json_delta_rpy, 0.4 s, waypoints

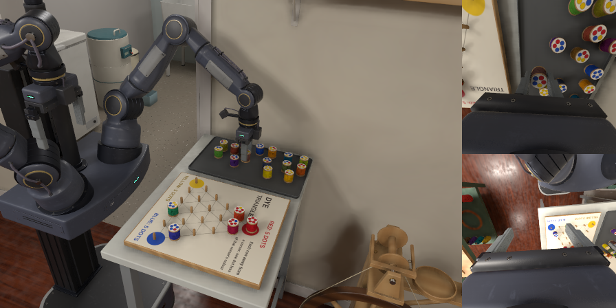R 220 -240 371, 0 0 -100, 0 100 0, 110. L 518 244 93, 1 0 -100, 4 100 0, 32. Base. Camera 813 -786 791, -27 79 -55, 94 35 4

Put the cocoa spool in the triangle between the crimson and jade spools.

{"right": {"position": {"x": 0.1, "y": -0.3, "z": -0.1}}, "left": {"position": {"x": -16.0, "y": -140.9, "z": 16.9}, "rotation": {"roll": 0.2, "pitch": 0.0, "yaw": -2.1}, "grip": 0.22}}
